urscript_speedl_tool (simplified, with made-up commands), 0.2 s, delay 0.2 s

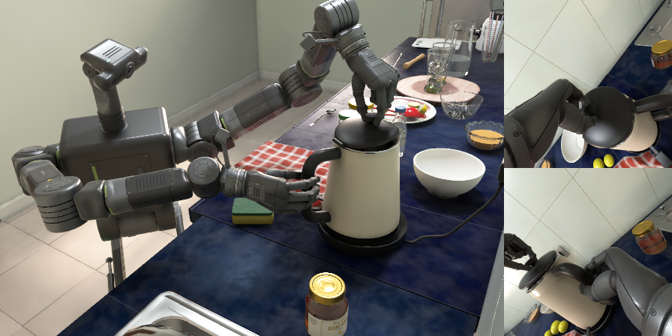R 97 482 784, 89 14 44, 45 0 -89, 16, tips 15 28 124, 21 59 126, 4 61 125, -13 62 121, -29 58 109. L 231 372 838, 9 100 1, -60 5 80, 8, tips 15 -29 124, 16 -58 126, 6 -45 63, -10 -42 56, -22 -42 51. Camera 654, -3 50 87, 100 5 0

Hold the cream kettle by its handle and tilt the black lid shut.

right: speedl(in_tool([0.000, 0.000, 0.000, 0.00, 0.00, 0.00]), a=5)
right: rq_move(250)
right: set_thumb([0.000, 0.000, 0.000])
right: set_index([0.000, 0.000, 0.000])
right: set_middle([0.000, 0.000, 0.000])
right: set_ring([0.000, 0.000, 0.000])
right: set_little([0.000, 0.000, 0.000])
left: speedl(in_tool([-0.002, 0.001, 0.034, -0.08, 0.12, 0.00]), a=5)
left: rq_move(255)
left: set_thumb([0.000, 0.000, 0.000])
left: set_index([0.000, 0.000, 0.000])
left: set_middle([0.000, 0.000, 0.000])
left: set_ring([0.000, 0.000, 0.000])
left: set_little([0.000, 0.000, 0.000])
